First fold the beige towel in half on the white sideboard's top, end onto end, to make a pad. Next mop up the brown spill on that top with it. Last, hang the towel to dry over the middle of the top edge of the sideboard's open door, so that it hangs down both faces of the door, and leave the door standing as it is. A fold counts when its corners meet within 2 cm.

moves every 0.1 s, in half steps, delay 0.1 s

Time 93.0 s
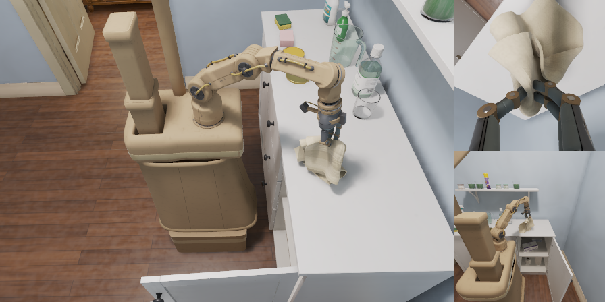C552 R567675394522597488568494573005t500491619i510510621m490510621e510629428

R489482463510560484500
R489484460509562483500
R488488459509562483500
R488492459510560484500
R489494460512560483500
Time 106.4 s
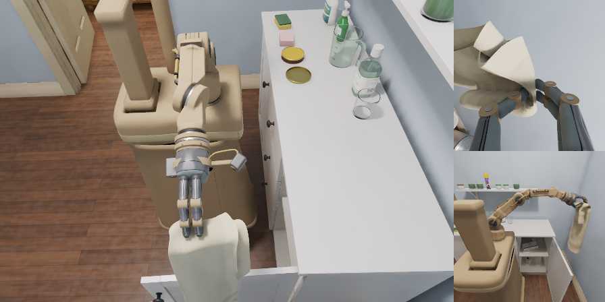C552 R483612301505532405497405468003t500493619i510511623m490511623e477604407

hold
hold
hold
hold
hold
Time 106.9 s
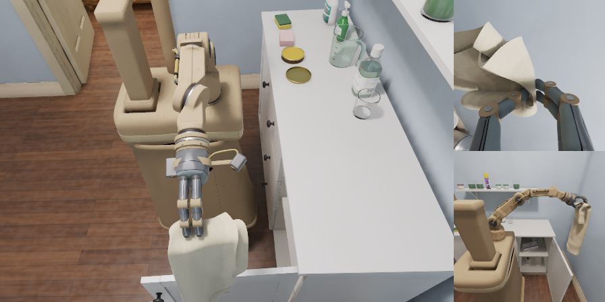C552 R483612301505532405497405468003t500493619i510511623m490511623e477604407

hold
hold
hold
hold
hold
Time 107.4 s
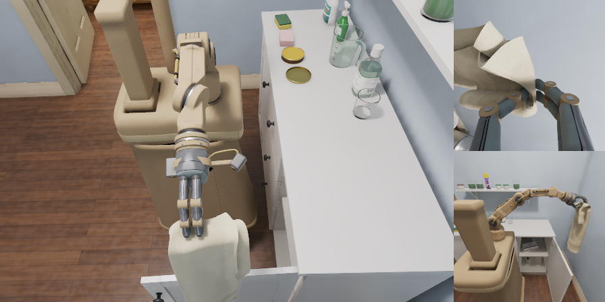C552 R483612301505532405497405468003t500493619i510511623m490511623e477604407

hold
hold
hold
hold
hold
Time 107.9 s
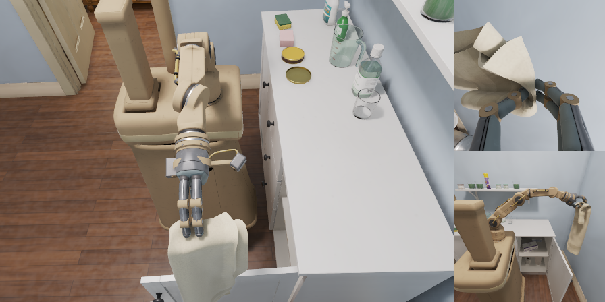C552 R483612301505532405497405468003t500493619i510511623m490511623e477604407

hold
hold
hold
hold
hold
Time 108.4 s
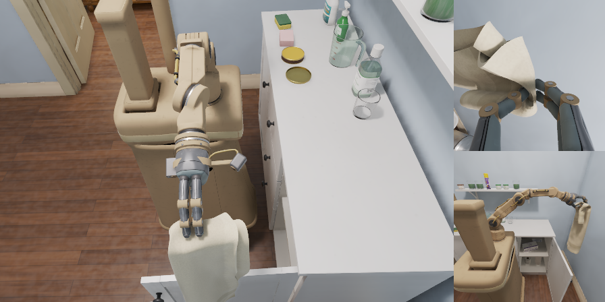C552 R483612301505532405497405468003t500493619i510511623m490511623e477604407

hold
hold
hold
hold
hold
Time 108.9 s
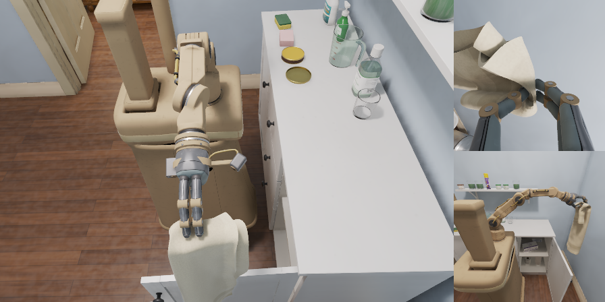C552 R483612301505532405497405468003t500493619i510511623m490511623e477604407

hold
hold
hold
hold
hold
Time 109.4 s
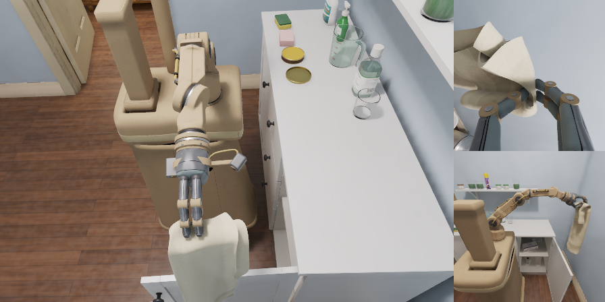C552 R483612301505532405497405468003t500493619i510511623m490511623e477604407

hold
hold
hold
R503528498503500500500
R503560498506500501500
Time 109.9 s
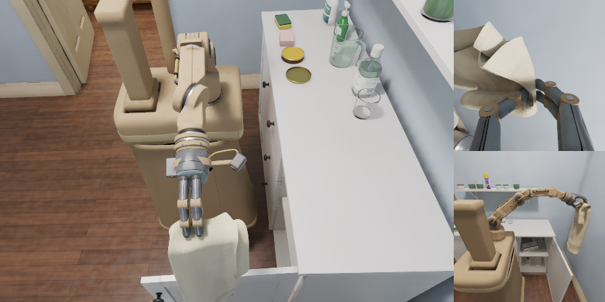C552 R483612301505532405497405468003t500493619i510511623m490511623e477604407

R502572496506500501500
R502570496506500501500
R502570499506500501500
R501570502507500499500
R501564507507500499500
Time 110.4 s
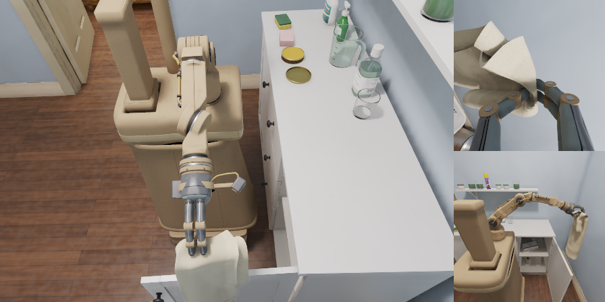C552 R483631299505537407498407463003t500493619i510511623m490511623e477605405

R501560517508500501500
R502550532514500502500
R502540544521500501500
R502532557524500501500
R501530566524500501500m500479489
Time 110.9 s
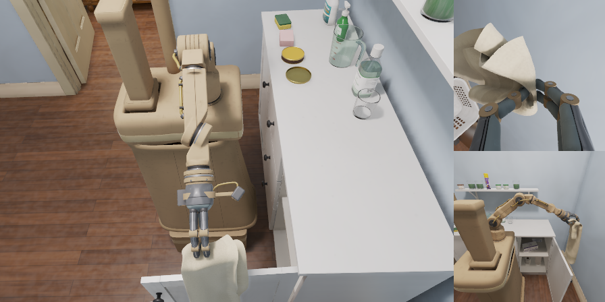C552 R483646306505547412498412452004t500493619i510511623m490511623e477604407

R501528568524500501500
R501528568527500502500t500520488
R503530562527500502500
R504536553526500500500
R502544542521500501500
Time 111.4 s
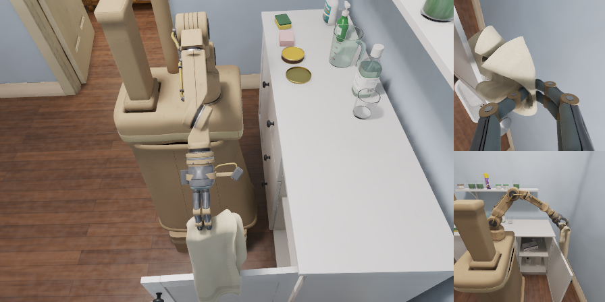C552 R482655324504566425499425434004t500492620i510511623m490510623e477596415

R501552530517500502500
R502558519514500502500
R503564510513500500500
R503566508513500500500
R502566506511500501500
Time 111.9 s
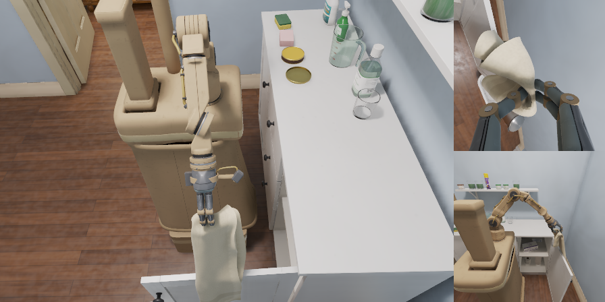C552 R482670331504577436500436423004t500492620i510510623m490510623e477598413

R502566506511500501500
R502560506511500501500
R502536503508500501500
hold
hold
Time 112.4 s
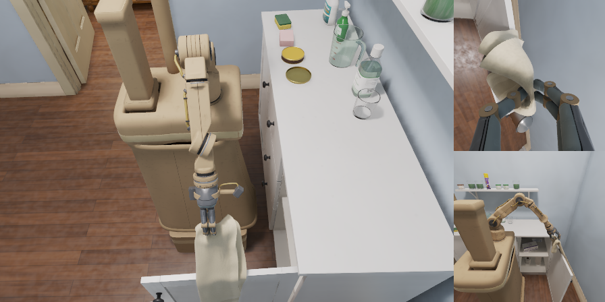C552 R482686333504583444500444417004t500492620i510510623m490510623e478605406

hold
hold
R501500502
hold
hold
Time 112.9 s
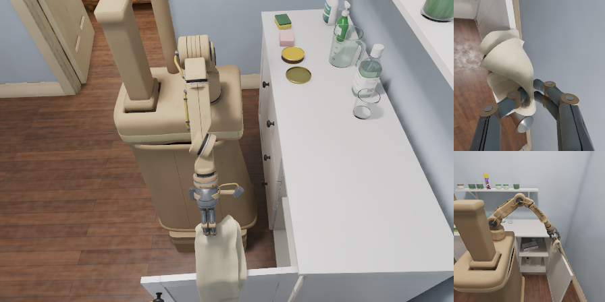C552 R482686333504583444500444417004t500492620i510510623m490510623e478605406

hold
hold
hold
hold
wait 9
R501524504508500501500
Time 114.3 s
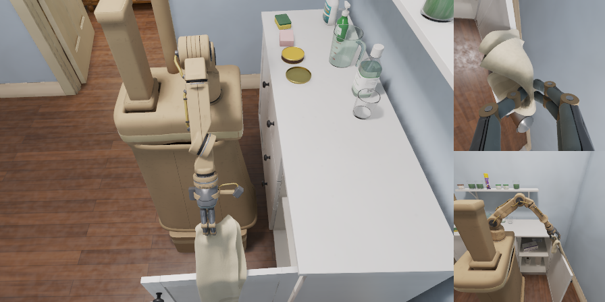C552 R482686333504583444500444417004t500492620i510510623m490510623e478605406

R500548510517500502500
R501556517521500501500
R501556524521500501500
R500554536522500503500t500522487
R502552544524500501500
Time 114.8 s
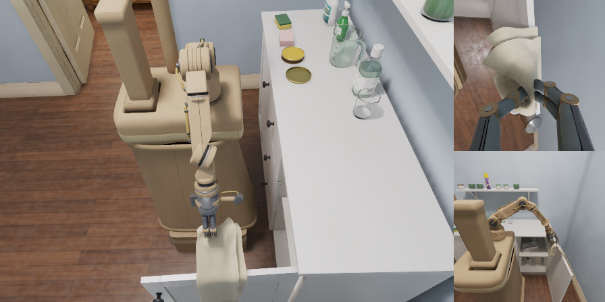C552 R482697337503590457500457410004t500491620i510510622m490509622e478611401

R502554544521500501500
R501558540520500502500
R502564534517500502500
R502566529514500502500
R501566520511500501500t500523486
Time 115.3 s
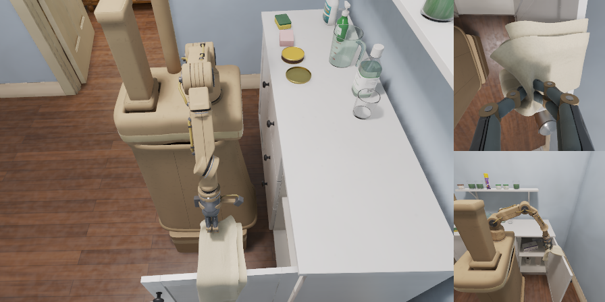C552 R482716348501597476501476403004t500491621i510510622m490509622e479622397

R502566512508500501500
R501566504
R502564499
R502558493499500498500
R503552488496500498500
